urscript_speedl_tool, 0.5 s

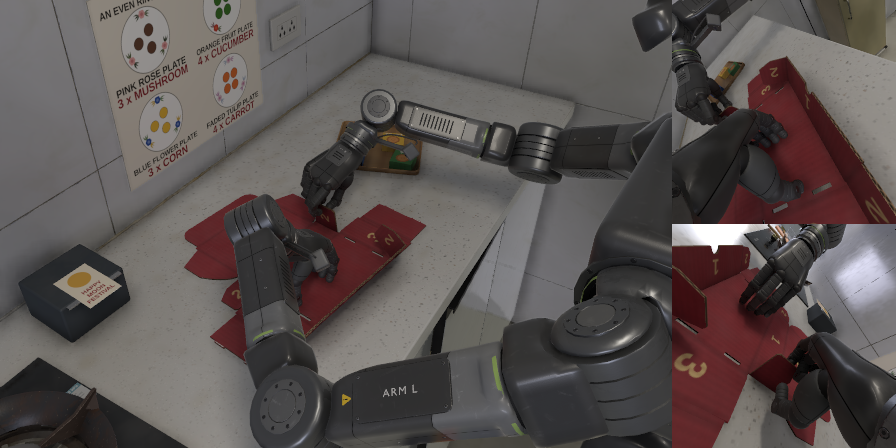R -26 747 985, -28 96 -7, -61 -23 -76, 7, tips 17 32 106, 18 63 108, 6 43 74, -10 40 66, -21 39 59. L -37 760 796, 0 100 1, -61 1 -79, 63, tips 15 -8 124, 21 -85 125, 4 -87 125, -13 -87 121, -28 -89 109. Base. Camera 777, 0 62 79, 100 0 0

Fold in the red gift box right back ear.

speedl(in_tool([0.000, 0.000, 0.000, 0.00, 0.00, 0.00]), a=5) # right
rq_move(249) # right
set_thumb([0.000, 0.006, 0.000]) # right
set_index([0.000, 0.000, 0.000]) # right
set_middle([0.000, 0.000, 0.000]) # right
set_ring([0.000, 0.000, 0.000]) # right
set_little([0.000, 0.000, 0.000]) # right
speedl(in_tool([0.000, 0.000, 0.000, 0.00, 0.00, 0.00]), a=5) # left
rq_move(72) # left
set_thumb([0.000, 0.002, 0.002]) # left
set_index([0.000, -0.002, 0.000]) # left
set_middle([0.000, 0.000, 0.000]) # left
set_ring([0.000, 0.000, 0.000]) # left
set_little([0.000, 0.000, 0.000]) # left
set_base([0.000, 0.000, 0.000])
